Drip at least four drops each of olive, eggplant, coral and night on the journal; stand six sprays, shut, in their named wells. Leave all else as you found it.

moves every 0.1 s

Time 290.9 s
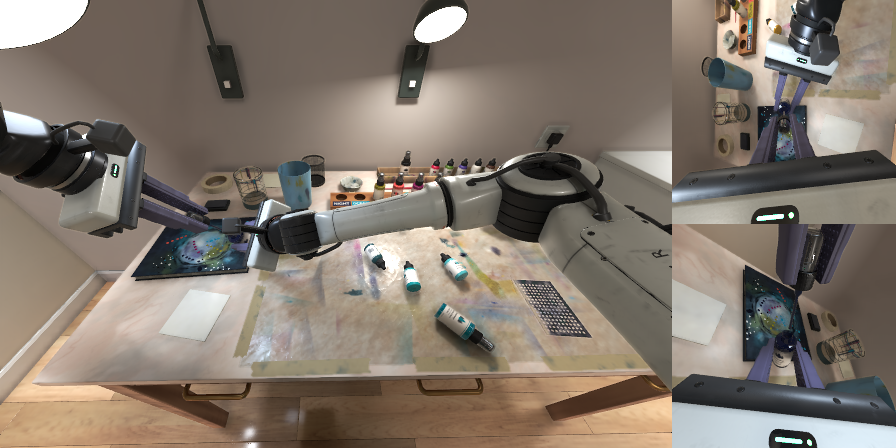C542 R441599347432555549518448584033e558540306 L437572332522585547522543412023e376561263 E498542

L505520511
L507526514
L508527515501501500500
L506524513
L503514508
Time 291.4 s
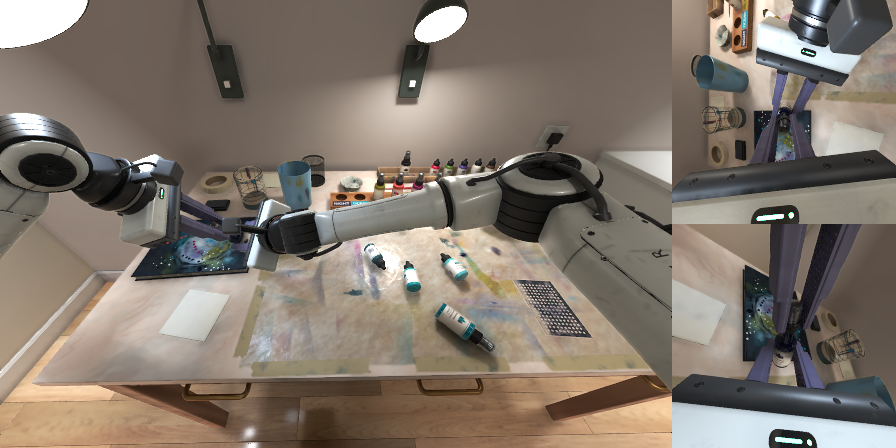C542 R441599347432555549518448584033e558540306 L441585339523585547521543412023e379567263 E498542

hold
hold
hold
hold
L502502501
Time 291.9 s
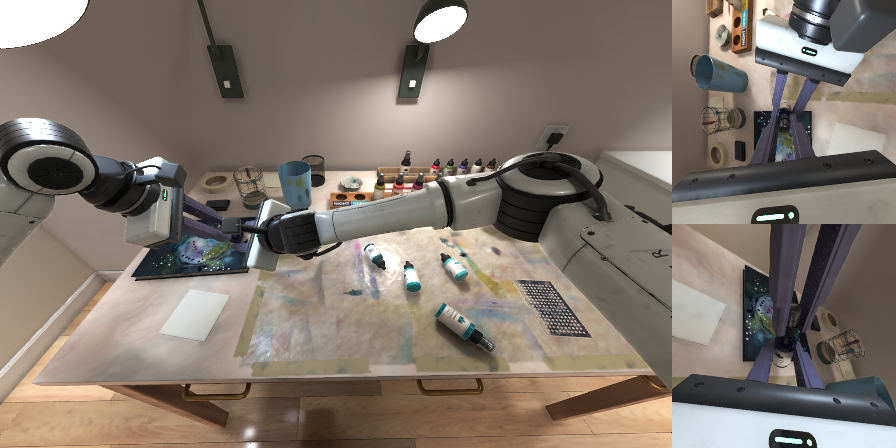C542 R441599347432555549518448584033e558540306 L441586339523585548521543412023e379568263 E498542

L504505503
L505508504
L503509504500503502500
L501507503505519511500
L500505502510537521500
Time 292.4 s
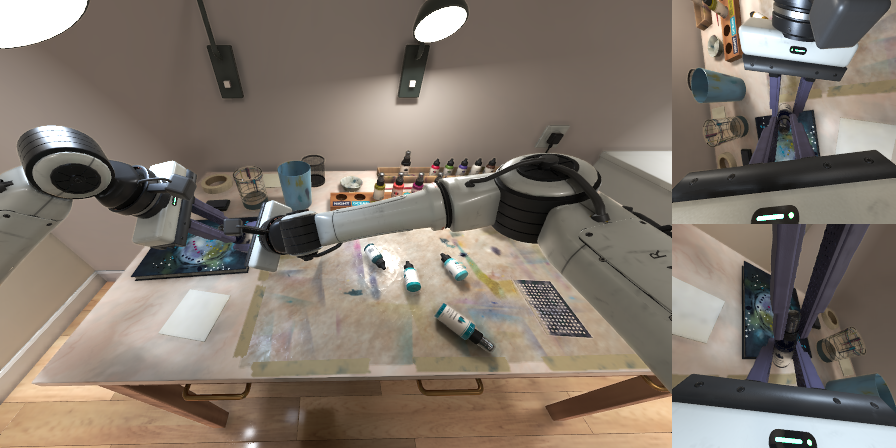C542 R441600348433556549518448583033e558540306 L442588341523585548499549413023e380569264 E498542

L499504501512545526500
L499504502512547527500
L499503502513547527500
L499503502513547526500
L500503502513547526500
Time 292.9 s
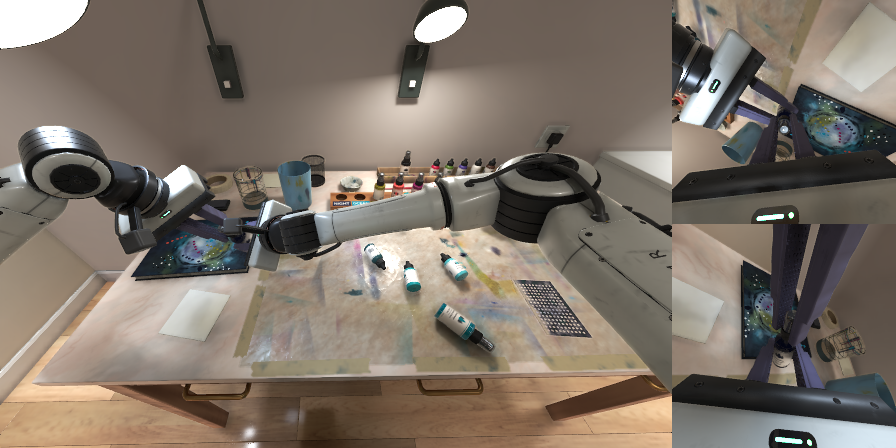C542 R442600348433556550518448583033e558540306 L442588341523585547416542466023e377564263 E498542

L500503502513547527500
L500503502513547527500
L500503502513547526500
L500503502513547526500
L500503502513547527500e496490499
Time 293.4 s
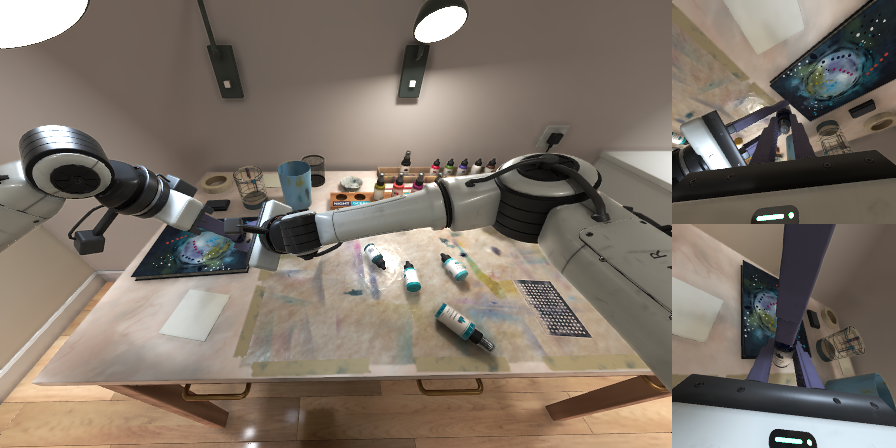C542 R442600348433556550518448583033e558540306 L442588341522585547415493552023e375560262 E498542

L501503502513547527500
L501503502513548526500
L501503501513548526500
L501503501513547526500
L501503501513547526500
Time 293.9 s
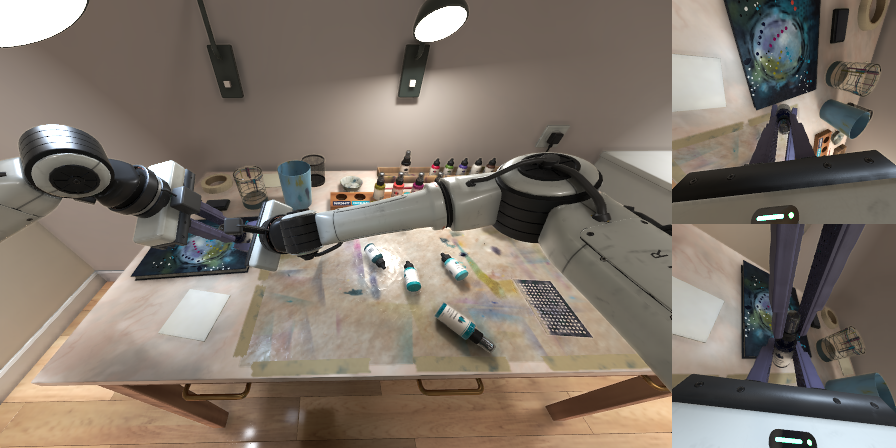C542 R442600348433556549518448583033e558540306 L442588341522585547498452588023e374555262 E498542

L502503501513548526500
L502504501513548526500
L502503501512547526500
L502502501512547526500
L501501501512548526500
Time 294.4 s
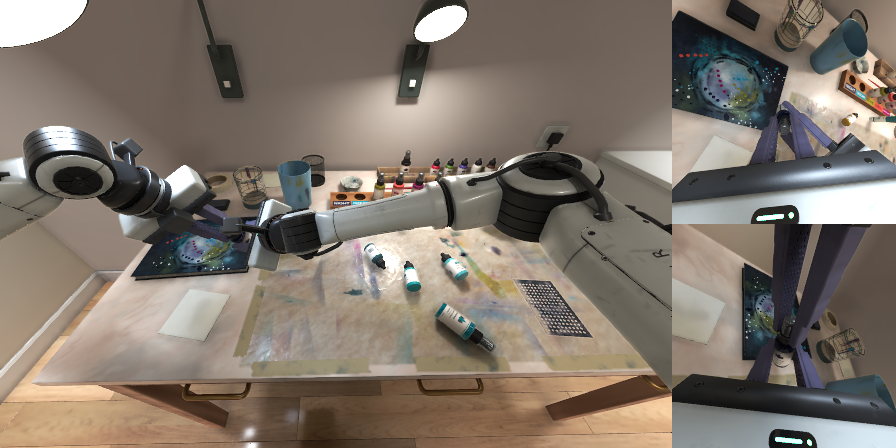C542 R441599348433555549518448583033e558540306 L442589341522585547584459536023e373553262 E498542

L501501500512548526500
L500501500513547525500
L500501500513547525500
L500501501512544524500
R499498499 L501501501508527515500
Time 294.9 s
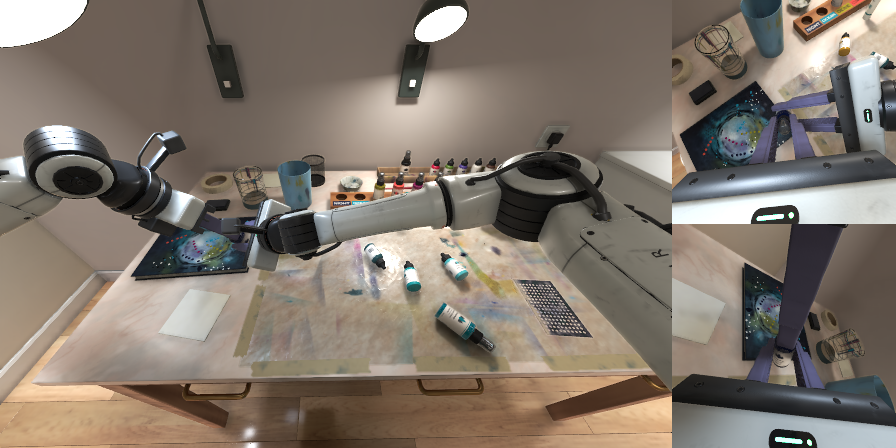C542 R441599348433555549518447583033e558539306 L442589341522585547589503454023e373551262 E498542

L501502501503510505500
hold
hold
L500501500500500499510
L500501500500500499509
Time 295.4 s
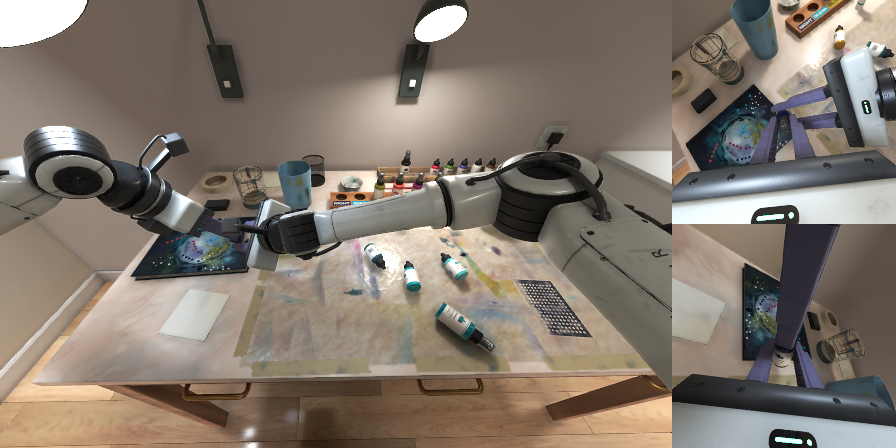C542 R441599347433555549518448583033e558539306 L442589341522585547587505450023e373551261 E498542

hold
hold
hold
hold
L500500500500498499500
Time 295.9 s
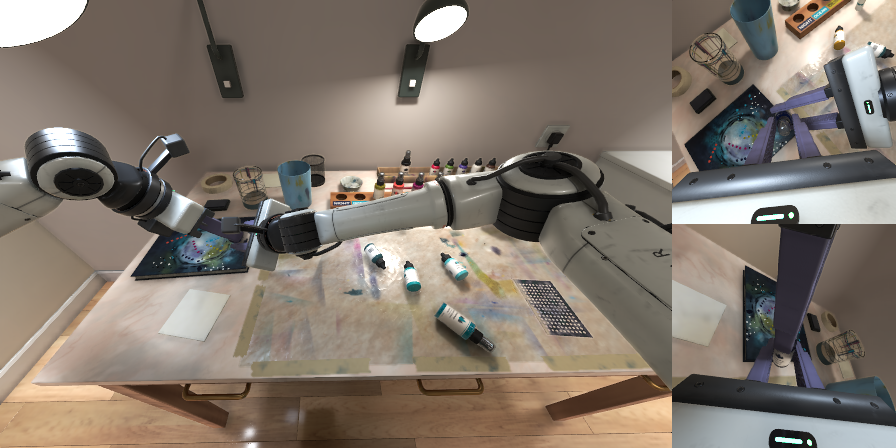C542 R441598347432555548518448584033e558539306 L442589341522585547587504451032e373551261 E498542

L500500500495482490500e500498500
L500499500490464480500
L500499500488455475500
L500500500488453474500
L500500500488453474500
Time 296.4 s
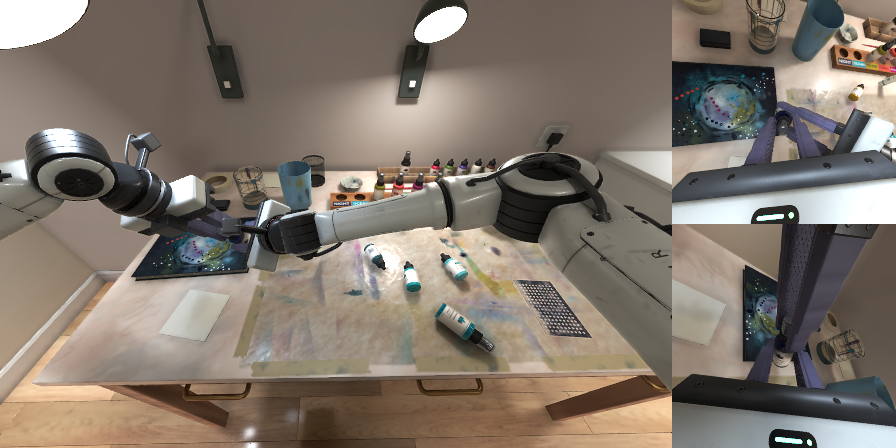C542 R441599347432555549518448584033e558540306 L442589341523585547591464521032e373553261 E498542

L500500500488453475500
L500500500488453475500
L500500500488454474500
L500500500488454474500
L500500500487453474500e501503501
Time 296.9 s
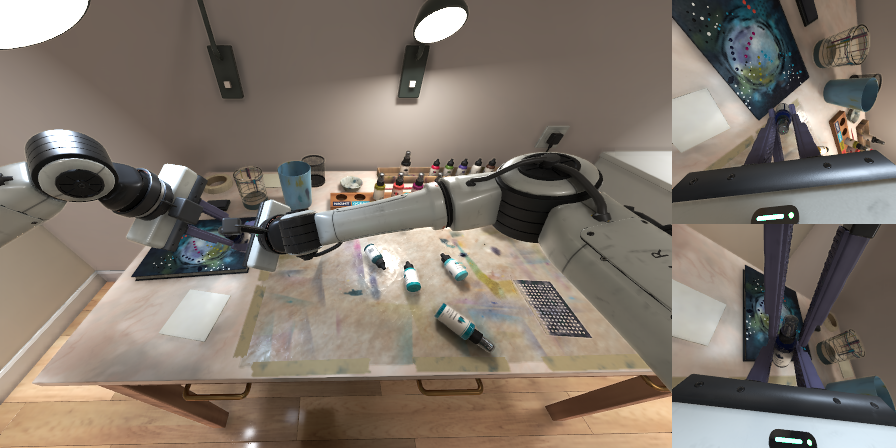C542 R441599347432555549518448584033e558540306 L442589341522585547516449584032e374556262 E498542

L500500500487453474500
L500500500488453474500
L500500500488453474500
L500500500488454474500
L500500500487454474500
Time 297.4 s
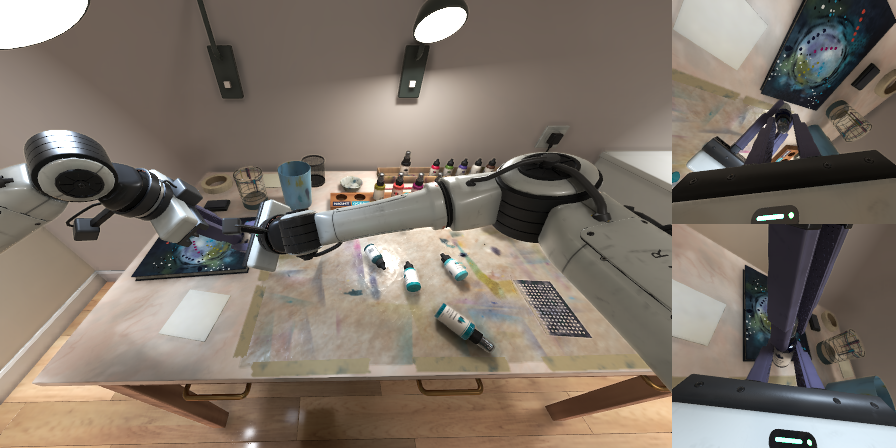C542 R441599347432555549518448584033e558540306 L442589341522585548425484564032e375559262 E498542

L500500499487454474500
L500500500488453474500e502504501
L500500500488453474500
L500499500487454474500
L500500500487454474500
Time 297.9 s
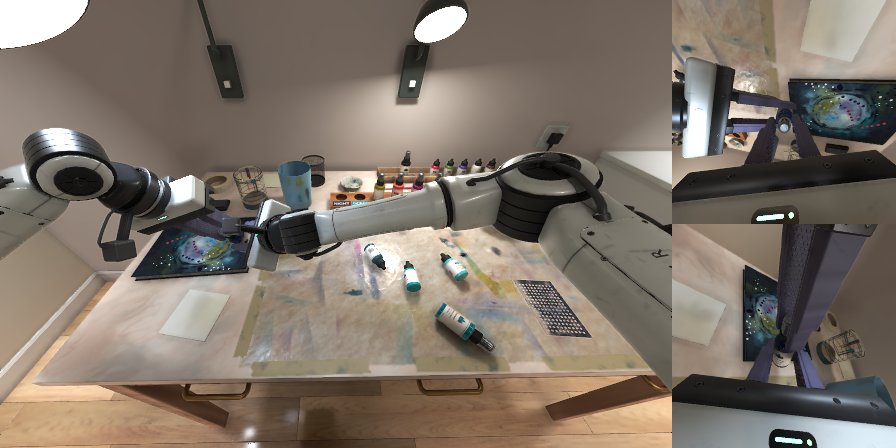C542 R441599347432555549518448584033e558540306 L442589341523585547408535481032e376562263 E498542

L500500500488453474500
L500500500488453474500
L500500500487454474500
L500500500487454474500
L500500500488453475500e504507502
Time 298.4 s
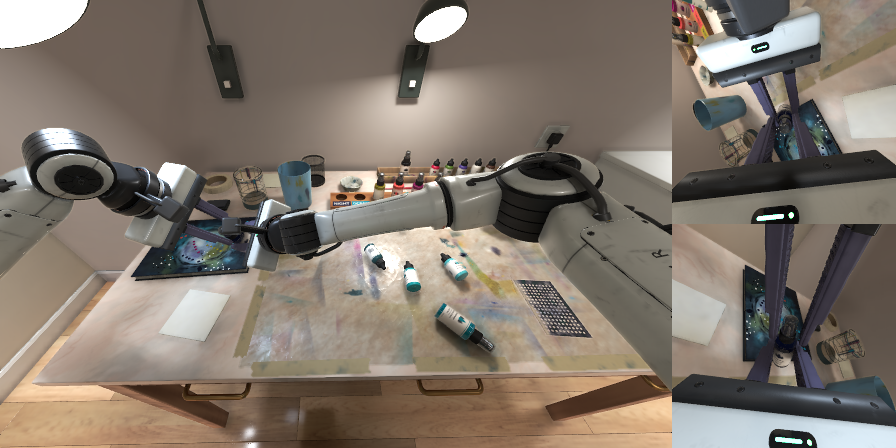C542 R441599347432555549518448584033e558540306 L442589341523585547482551416032e379567264 E498542

L500500500488455476500
L500500500492471484500
L500500500
L500500500500498499500
L501500500500500500494
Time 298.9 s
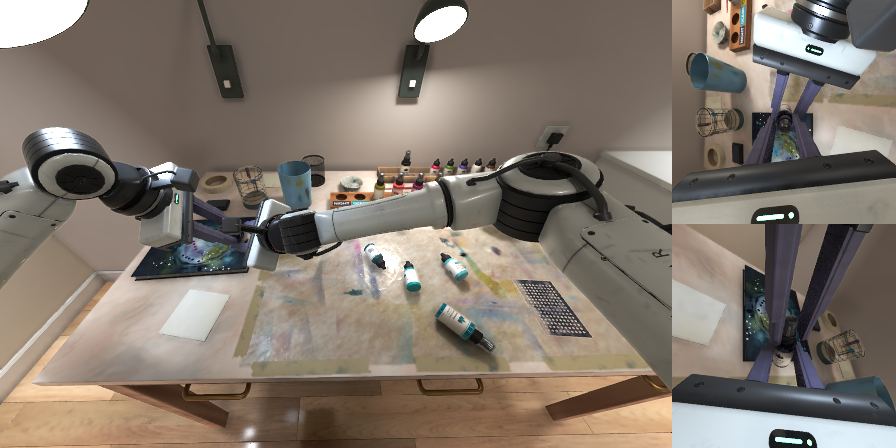C542 R441599347432555549518448584033e558540306 L442589341522585547522543412032e380569264 E498542

hold
L500500500
hold
L500500500501500500494
hold
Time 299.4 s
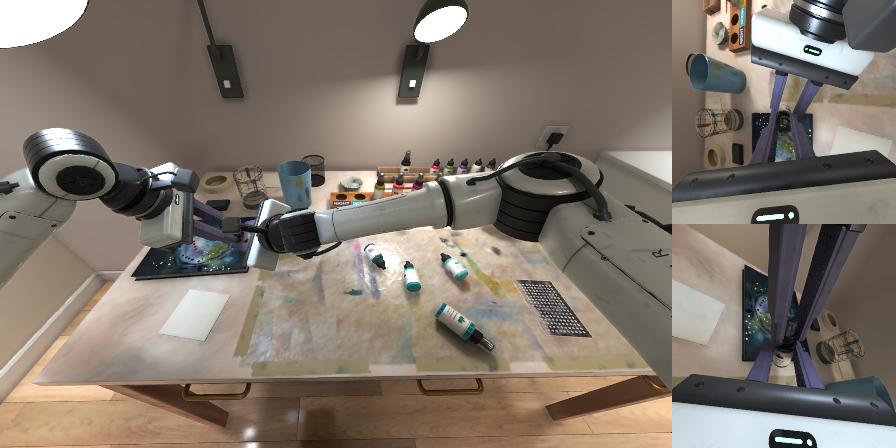C542 R441599347432555549518448583033e558540306 L442589341522585547522543412023e380569264 E498542

L500499500500500500494
hold
hold
hold
L500500501506520511500
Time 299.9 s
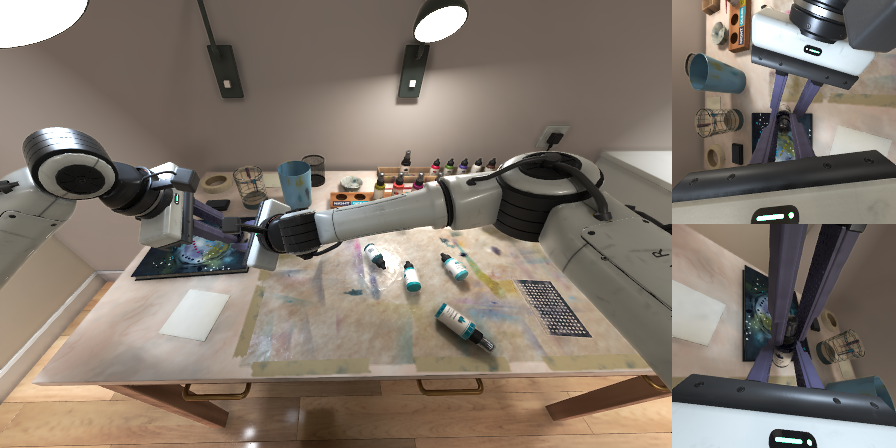C542 R441599347432555549518448584033e558540306 L442589341522585547517544412023e380569264 E498542

L500500501511539522500
L499500501513546525500
L499499501513547526500
L500499501513547526500
L500499501513546525500
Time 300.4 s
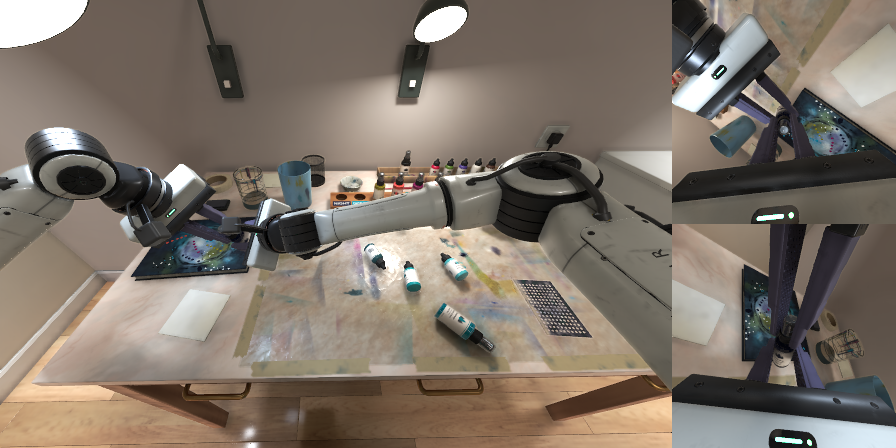C542 R441599348432555549518448583033e558540306 L442589341522586547427546450023e378564264 E498542

L500499501513546525500
L500499501513547525500
L501499501513547525500
L501499501513547525500
L501499501513547525500
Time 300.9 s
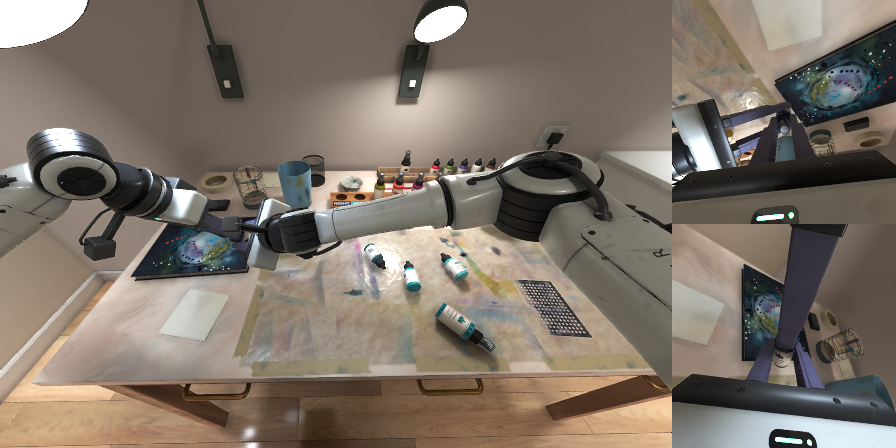C542 R441599348433555549518448584033e558539306 L442590341522586547411498545023e376560263 E498542

R499500498500499500500 L501499500513545524500
L501498500510534518500e497492498
L502499500506523512500
L502499501504517509500
L502499500504516507500
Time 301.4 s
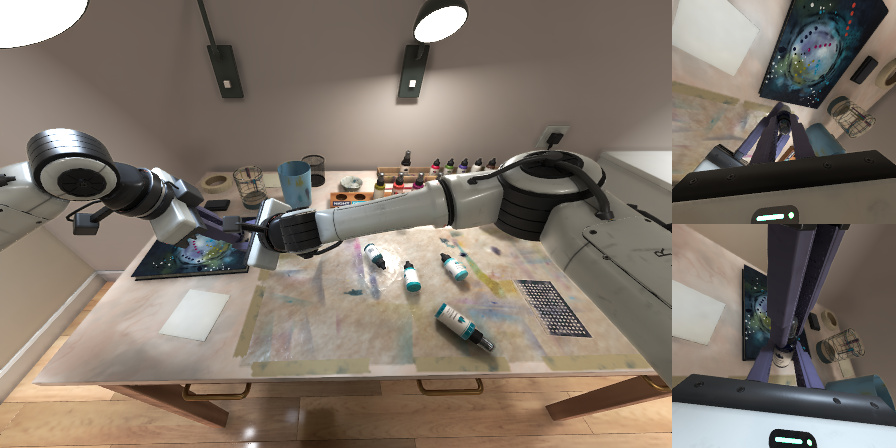C542 R441599347432555549518449584033e558539306 L442589341522585547444471578023e375557262 E498542

L501499500504516507500
L502499500505518509500
L502499500507529515500
L502499500510539521500
L501499500509536519500
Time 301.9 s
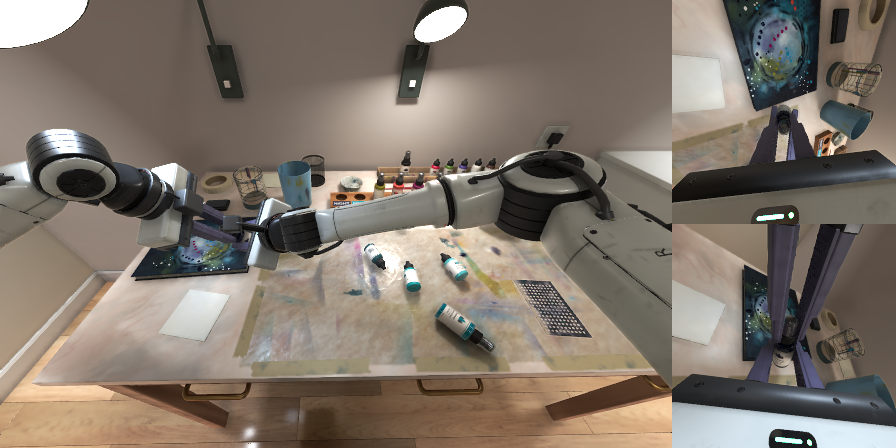C542 R441598347432555548518449584033e558539306 L442589341521585548496452588023e374556262 E498542

L502500500507529515500
L502500500506525513500
L502499499506524512500
L501499499505523512500
L502500500505523512500
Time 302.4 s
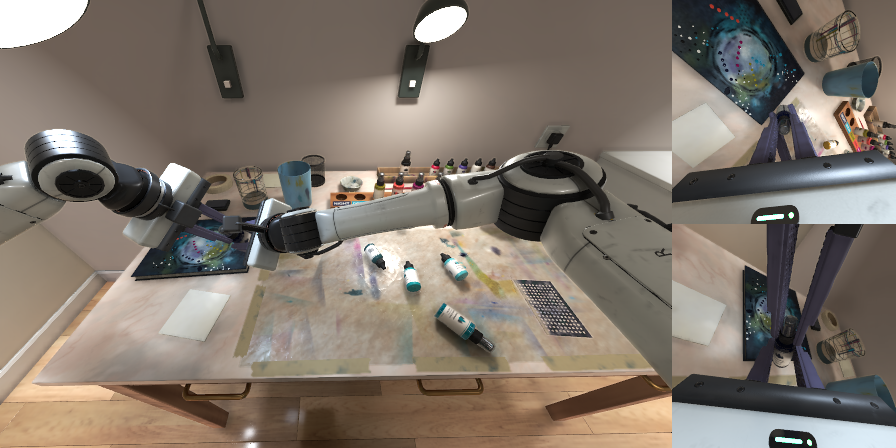C542 R441598347432555548518449584033e558539306 L442589341522585548547448571023e374555262 E498542

L502500500506524512500
L501500499506524513500
L501499499505523513500
L501499499505522512500
L501500500504517509500
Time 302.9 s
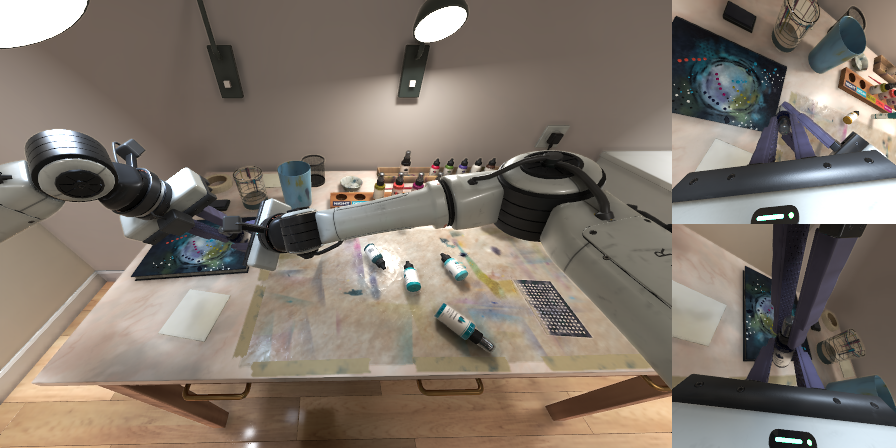C542 R441598347432555548518449584033e558539306 L442589341522585548582457538023e373554261 E498542

L501500499502511506500
L501500499501508504500
L501500499501508504500
L501500500501508504500
L501500500502509504500
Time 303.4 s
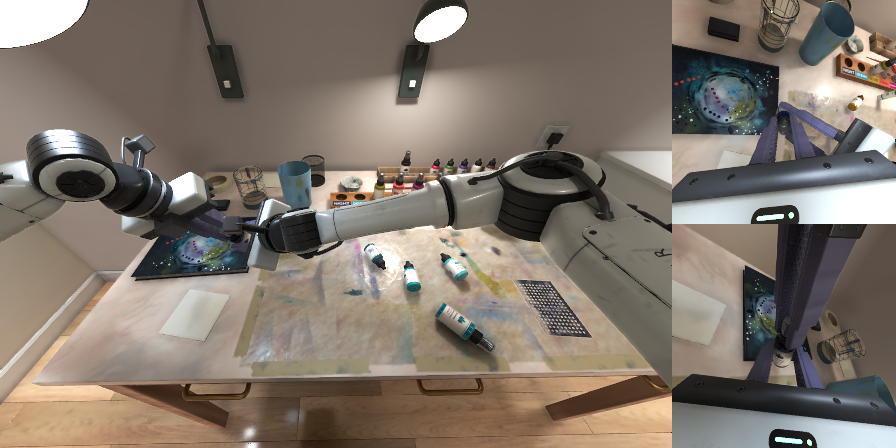C542 R441599347432555548518449584033e558539306 L442589342522585548590464522023e373553261 E498542

L501500499503514507500
L501499499505520511500
L501499499505523513500
L501500500505522512500e499495500
L500500500504517509500
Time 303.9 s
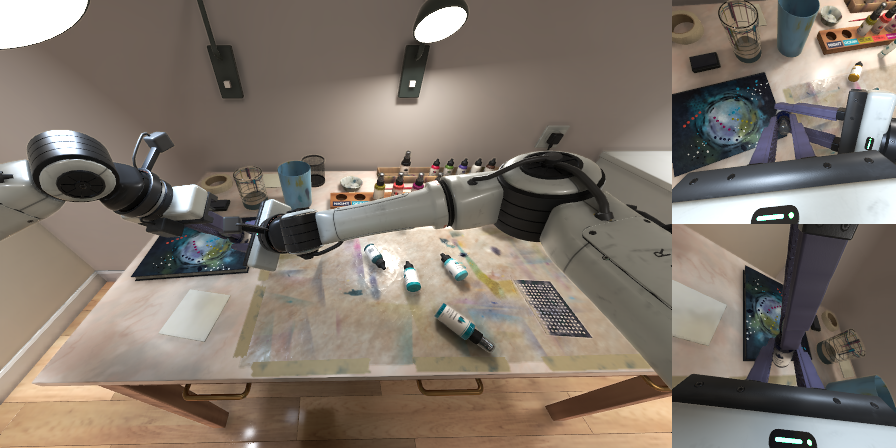C542 R441599347432555548518449584033e558539306 L442589341522585548597483485023e373552261 E498542

L500500500503511506500
L500500500502508504500
L500500500501508504500
L500499499501508504500
L500499499502508505500
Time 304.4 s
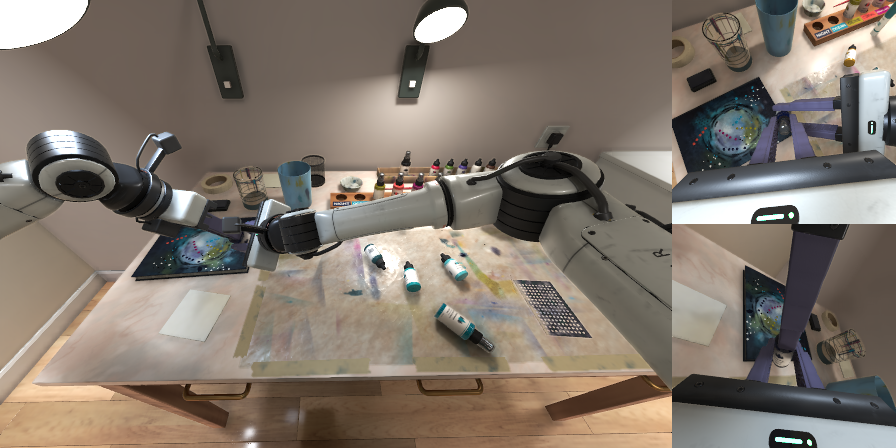C542 R441599347432555548518449584033e558539306 L442590341522585547595492469023e373551261 E498542

L500500500504514508500
R500501501 L500500500505519510500
L500500500503513507500
hold
hold
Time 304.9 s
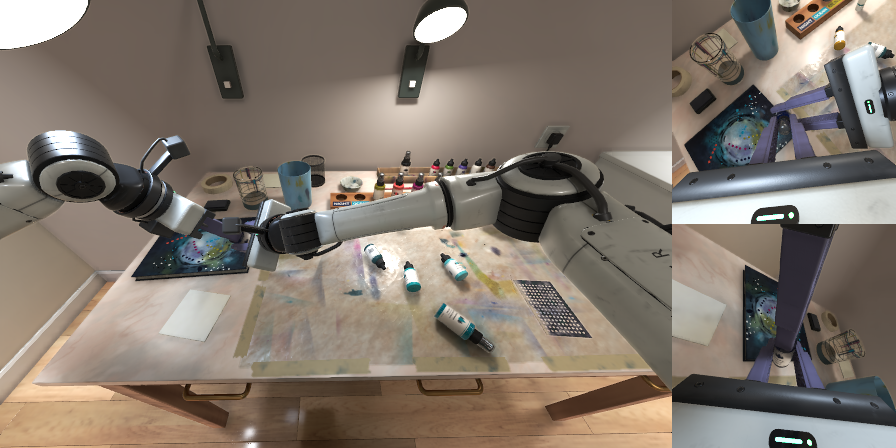C542 R441599347432555548518448584033e558540306 L442590341523585547587505450023e373551261 E498542

L500499499500500500510
L500499500500500500509
hold
hold
hold
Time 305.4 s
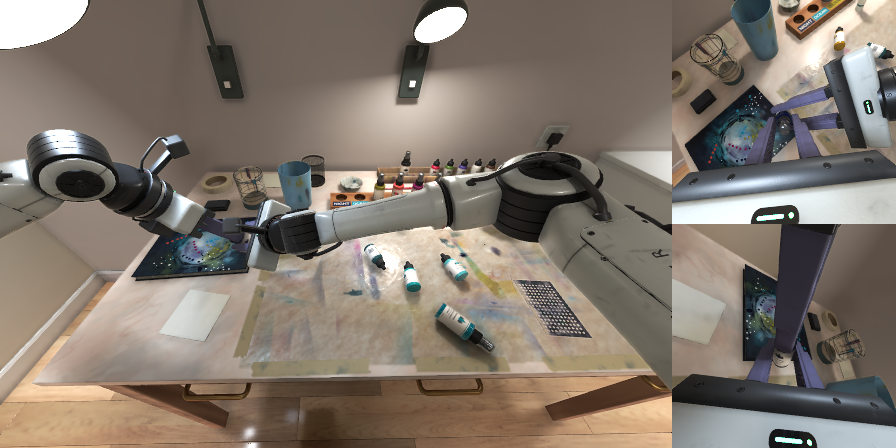C542 R441599347432555548517448584033e558540306 L442589341523585548587505450032e373551261 E498542

hold
L500501499499498499500
L500501499495482490500
L500500500490464480500
L500500500488456476500
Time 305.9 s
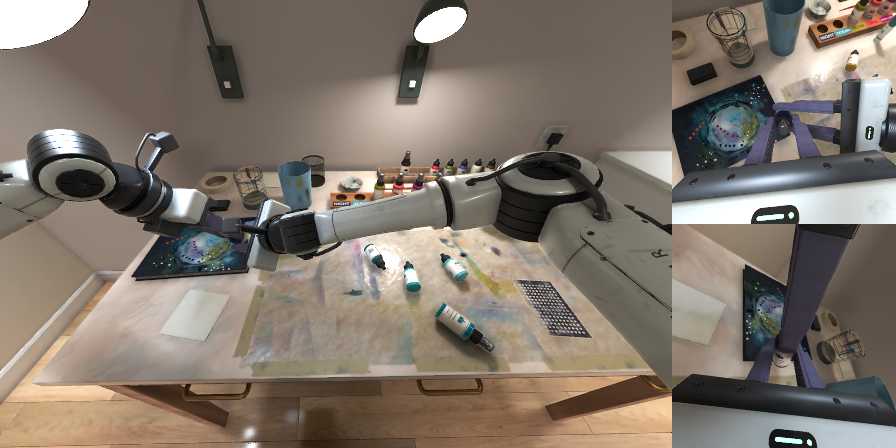C542 R441599347432555548517448584033e558540306 L442589341523585547597483485032e373552261 E498542

L500500500488454475500
L500500500488453474500
L500500500488456475500
L500500500493471484500e500499500
hold
